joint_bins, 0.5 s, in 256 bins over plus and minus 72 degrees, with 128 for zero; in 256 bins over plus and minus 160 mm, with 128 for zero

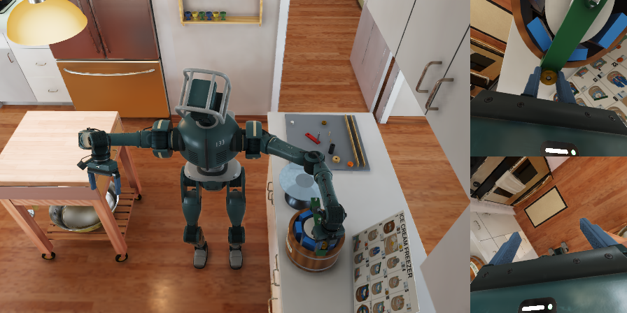R joints 129 78 -85 111 -80 107 -125, 390 -380 372, 42 0 -91, -32 -94 -15, 110. L joints 109 52 -102 52 97 -100 -167, 542 484 229, 0 0 -100, -24 97 0, 28. Torso joints 459. Base. Camera 1266 153 1507, -68 -1 -73, -2 100 0

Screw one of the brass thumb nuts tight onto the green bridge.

128 128 128 128 128 128 128 255 128 128 128 128 128 128 128 91 128 128 128 128
